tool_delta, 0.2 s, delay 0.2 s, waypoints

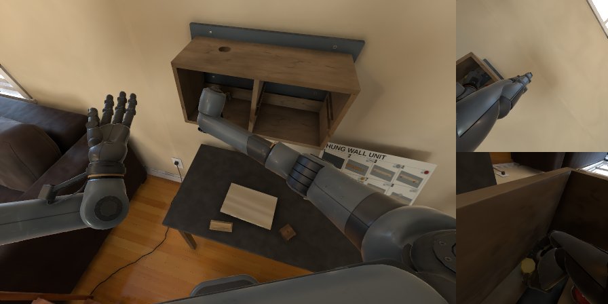R -9 464 660, 61 30 73, -78 37 50, 15, tips 16 25 123, 25 67 125, 6 45 63, -14 43 56. L -266 218 314, -4 -90 44, 8 -44 -90, 28, tips 58 -103 74, 33 -143 97, 6 -153 101, -22 -144 97. Base. Head -9 52. Camera 870, 0 78 62, 100 0 0

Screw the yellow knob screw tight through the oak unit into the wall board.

R499501503500500500486t503515497i499484496m500500500r500500500 L500500500499500500499t500500500i499501501m500501501r500500500 B500500501
